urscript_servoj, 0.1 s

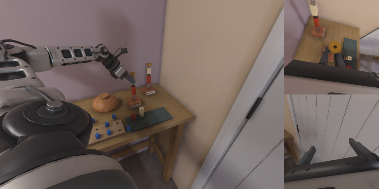R joints 8 46 63 134 -88 89 -26, 338 -377 381, 92 35 -18, 39 -81 43, 110. L joints 66 108 -75 90 -57 48 -41, 385 588 164, 64 -13 -75, -20 -98 0, 19. Torso joints 433. Base. Head 55 33. Camera 91 73 466, 48 68 -55, 82 -57 0
servoj([0.1427, 0.8083, 1.0969, 2.3462, -1.5380, 1.5535, -0.4552]) # right
rq_move(0) # right
servoj([1.1524, 1.8828, -1.3153, 1.5701, -0.9950, 0.8304, -0.7102]) # left
rq_move(212) # left
set_torso([0.433])
set_base([0.000, 0.000, 0.0000])
set_head([0.9619, 0.5825])

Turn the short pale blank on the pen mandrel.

servoj([0.1423, 0.8073, 1.0969, 2.3460, -1.5382, 1.5535, -0.4560]) # right
rq_move(131) # left
set_base([0.000, 0.000, 0.0002])
